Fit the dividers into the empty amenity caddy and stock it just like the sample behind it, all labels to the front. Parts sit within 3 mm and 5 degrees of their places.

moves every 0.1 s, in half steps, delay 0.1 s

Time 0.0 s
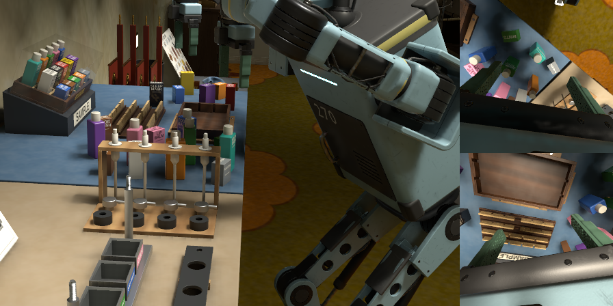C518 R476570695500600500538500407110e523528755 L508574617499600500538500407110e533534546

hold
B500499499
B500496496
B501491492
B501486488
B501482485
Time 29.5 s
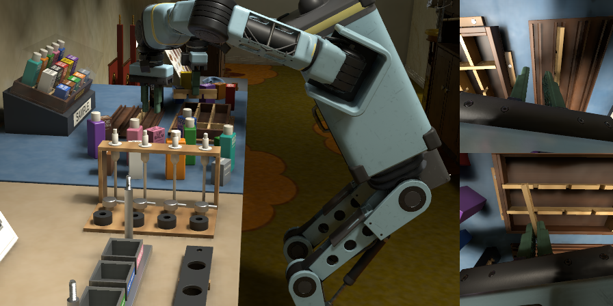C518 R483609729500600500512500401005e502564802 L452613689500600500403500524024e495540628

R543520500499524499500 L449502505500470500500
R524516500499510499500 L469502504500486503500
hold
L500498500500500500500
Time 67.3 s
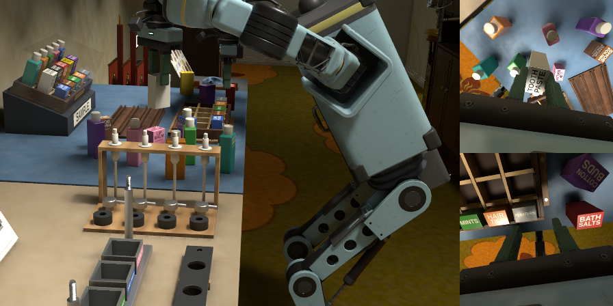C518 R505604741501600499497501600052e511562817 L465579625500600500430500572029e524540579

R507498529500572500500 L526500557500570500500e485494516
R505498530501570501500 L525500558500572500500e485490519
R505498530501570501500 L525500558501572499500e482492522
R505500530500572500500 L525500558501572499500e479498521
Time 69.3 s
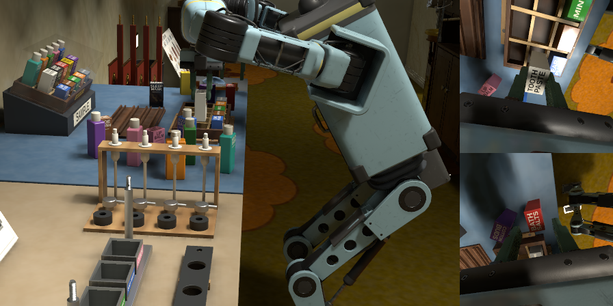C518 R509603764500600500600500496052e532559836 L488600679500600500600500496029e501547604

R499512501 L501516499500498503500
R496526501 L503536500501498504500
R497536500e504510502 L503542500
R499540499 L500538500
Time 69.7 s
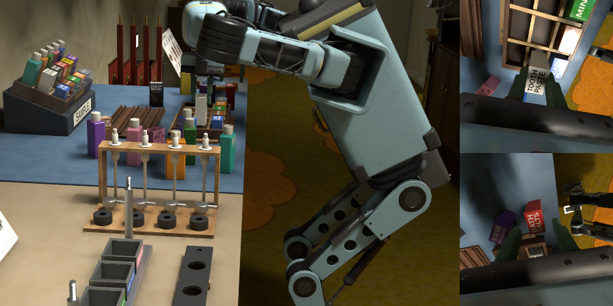C518 R508606764500600500600500496052e532561836 L488604679499600500600501497029e500549604

R500534500500498500500 L500534500
R500524500 L500526500
R500512500 L500514500
hold
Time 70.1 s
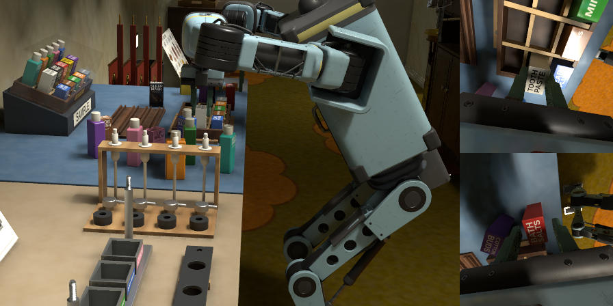C518 R508613764500600500600500496052e532563837 L488612679499600500600501497029e500553603

hold
R500500500500500500471 L500504500500500500511
hold
hold
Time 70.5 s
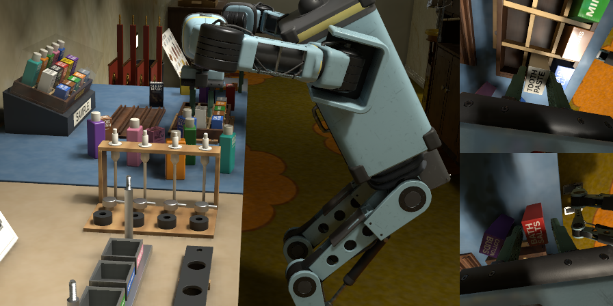C518 R508614764500600500600500496041e532563837 L488612679498600500600502497040e499553603

hold
hold
hold
R500498500 L500494500
R500480500 L499470499
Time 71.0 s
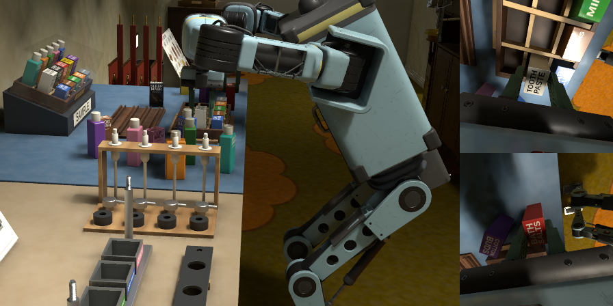C518 R508613764500600500600500496029e532563837 L488612679498600500600502497040e499554603

R499458499 L500444494500500500512e510468494
R493442483500502500500 L507440475e521466476
R485436462 L513450448500504500500
R480440441 L517464423500506500500
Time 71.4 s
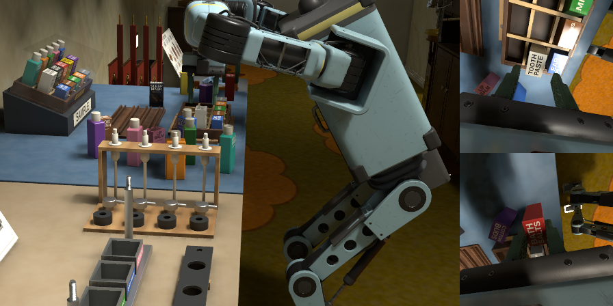C518 R507604761500600500600500496029e530560835 L489601676498600500600502496052e502548601

R473446428e435454432 L523474408500508500500
R470462417 L526480405499510499500
R468478413 L524484407499510499500
R469492410 L524490407499510499500
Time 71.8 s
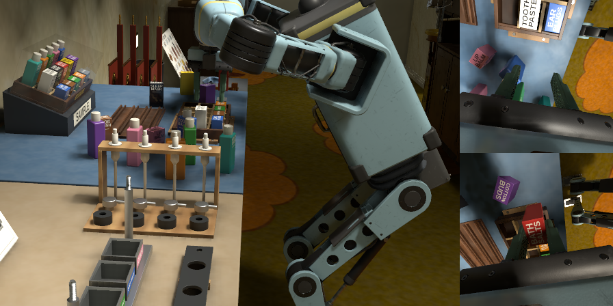C518 R502593744501600500600499496029e516551822 L495595656498600501599502490052e514549584

R467498409500502503500 L526496405499508499500
R467500409e454484412 L524498404499508499500
R467502409e460488410 L524498404499510499500
R467512412e466496413 L526498405499510499500
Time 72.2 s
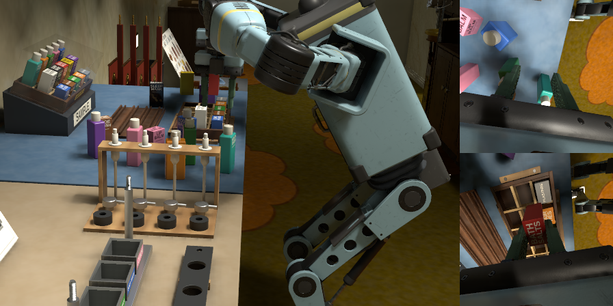C518 R495593727500600500600500495029e504548802 L500595637499600500599501484052e532555569

R471522419 L524500409499508499500
R481534442 L520500423
R489540470 L515500444
R494526490 L507498472
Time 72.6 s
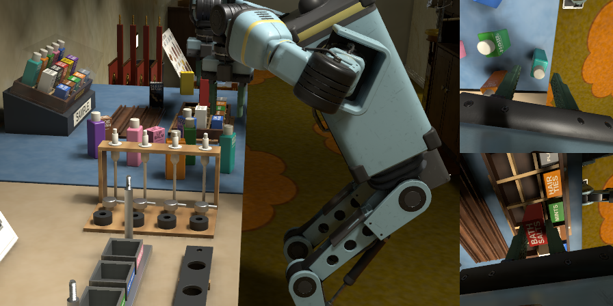C518 R489598709500600500600500495029e498549785 L506595616500600500598500478052e551561560

R497510500 L502500493500502500500
L500500500
hold
R500502500 L500502500
R500516497 L500518500499498499500
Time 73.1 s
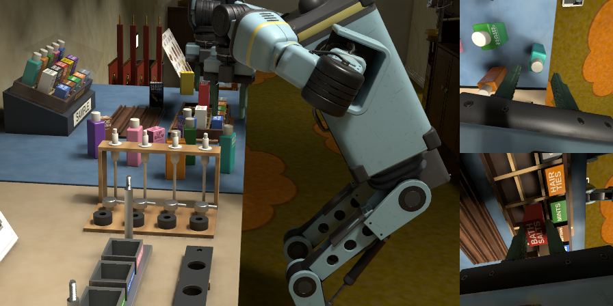C518 R489601708500600500600500495029e497551784 L506594614500600500597500477052e555562559

R500532497499500499500 L500538500
R499538499 L500556500500498500500
R500536500499498499500 L500564500
R500530500 L500554500
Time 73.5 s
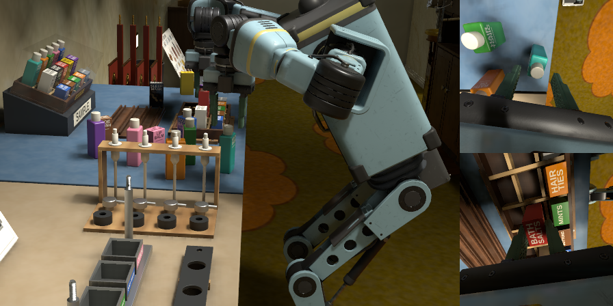C518 R489605708501600499600499495029e497554784 L506600614500600500598500478052e556564559

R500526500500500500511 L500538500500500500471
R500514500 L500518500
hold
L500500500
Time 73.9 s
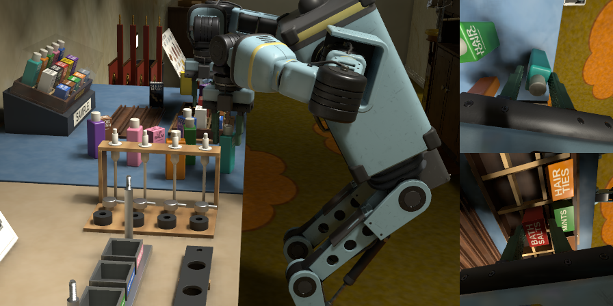C518 R489612708501600499600499495040e496557784 L506611614501600500598499479042e558566559

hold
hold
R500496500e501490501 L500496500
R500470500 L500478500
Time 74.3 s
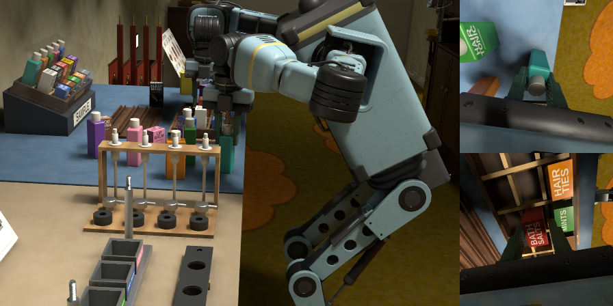C518 R489612708501600499600499495040e496557784 L506611614500600500598499479029e558566559

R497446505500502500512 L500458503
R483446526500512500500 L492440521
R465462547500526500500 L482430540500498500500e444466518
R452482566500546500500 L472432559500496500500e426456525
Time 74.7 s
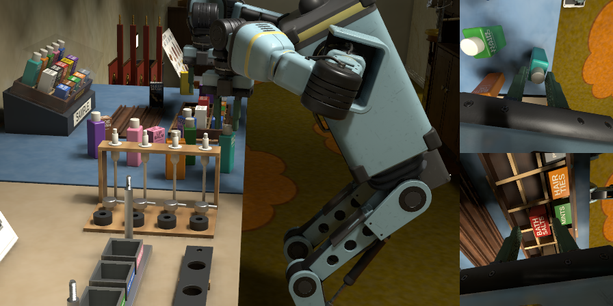C518 R486602711501600499599499489052e498552787 L505600617500600500598500479031e554564559

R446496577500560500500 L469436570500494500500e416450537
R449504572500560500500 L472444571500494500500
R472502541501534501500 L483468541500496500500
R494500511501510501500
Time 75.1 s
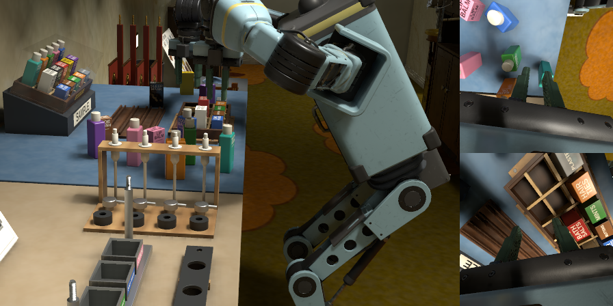C518 R476601725501600499588499453052e501552798 L499588630500600500598500482023e537554567

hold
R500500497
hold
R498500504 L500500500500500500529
